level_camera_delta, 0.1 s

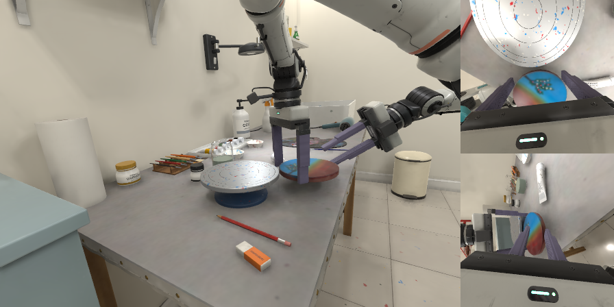R 267 189 606, -87 49 6, 49 87 -3, 40. L 141 209 565, 2 100 0, -21 0 98, 128. Camera 261, -2 26 97, 100 8 0

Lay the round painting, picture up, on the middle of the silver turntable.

R494471496499499503499 L508472502501500497500
